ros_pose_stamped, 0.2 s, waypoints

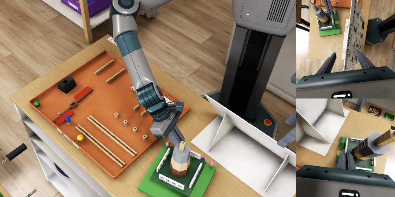R 702 -129 920, 6 55 -83, 99 -11 0, 5. L 660 168 1131, -2 -22 -98, -99 12 0, 80. Base. Camera 1408 10 2042, -60 -24 -77, -38 93 1
right_pose: {position: {x: 0.7023, y: -0.1292, z: 0.9204}, orientation: {x: -0.712, y: -0.639, z: -0.218, w: 0.193}}
right_gripper: {position: 0.0054}
left_pose: {position: {x: 0.6600, y: 0.1683, z: 1.1313}, orientation: {x: 0.661, y: -0.742, z: 0.074, w: 0.082}}
left_gripper: {position: 0.0804}
base: {forward: 0.0000, left: 0.0000, turn_left: 0.000}

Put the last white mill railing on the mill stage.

right_pose: {position: {x: 0.7021, y: -0.1308, z: 0.9182}, orientation: {x: -0.712, y: -0.639, z: -0.218, w: 0.193}}
right_gripper: {position: 0.0003}
left_pose: {position: {x: 0.6600, y: 0.1686, z: 1.1312}, orientation: {x: 0.661, y: -0.742, z: 0.075, w: 0.083}}
